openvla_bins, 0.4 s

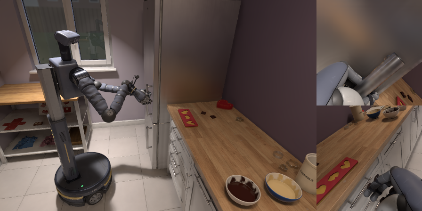R -69 -44 1448, 64 40 66, 46 49 -74, 64, tips 16 -12 123, 21 68 125, 4 68 125, -12 50 119, -25 51 105. L -77 -104 1705, 79 41 -46, -60 35 -72, 0, tips 15 -49 121, 22 -49 125, 5 -44 122, -11 -41 118, -27 -52 109. Base. Camera 764, 2 -89 -45

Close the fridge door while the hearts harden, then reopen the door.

128 128 128 128 128 128 171 128 128 128 128 128 128 128 128 128 128 128 128 128 128 128 128 128 128 128 128 128 0 128 128 128 128 128 128 128 128 128 128 128 128 128 128 128 128 128 128
